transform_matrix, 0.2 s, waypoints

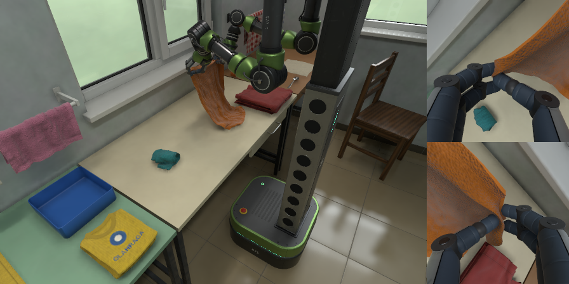R 481 -93 463, 60 0 -80, 61 -64 46, 2, tips 0 -7 141, 12 12 146, -12 13 146. L 477 134 481, 62 0 -78, -57 -69 -45, 0, tips 0 3 141, 12 -8 145, -12 -2 143. Base. Camera -282 1031 979, 46 -64 -62, -82 -57 -3
right matrix: 0.515 0.613 0.600 0.481 0.766 -0.643 -0.001 -0.093 0.385 0.460 -0.800 0.463; gripper: 0.002; thumb: 0.000 -0.007 0.141; index: 0.012 0.012 0.146; middle: -0.012 0.013 0.146
left matrix: 0.536 -0.568 0.625 0.477 -0.726 -0.688 -0.003 0.134 0.432 -0.452 -0.781 0.481; gripper: 0.000; thumb: 0.000 0.003 0.141; index: 0.012 -0.008 0.145; middle: -0.012 -0.002 0.143
base: 0.000 0.000 0.000

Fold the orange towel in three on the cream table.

right matrix: 0.485 0.564 0.668 0.495 0.760 -0.650 -0.003 -0.096 0.432 0.510 -0.744 0.495; gripper: 0.000; thumb: 0.000 0.010 0.132; index: 0.012 -0.005 0.138; middle: -0.012 -0.005 0.138
left matrix: 0.497 -0.528 0.689 0.492 -0.724 -0.690 -0.006 0.132 0.479 -0.495 -0.725 0.514; thumb: 0.000 -0.014 0.131; index: 0.012 0.009 0.136; middle: -0.012 0.009 0.137
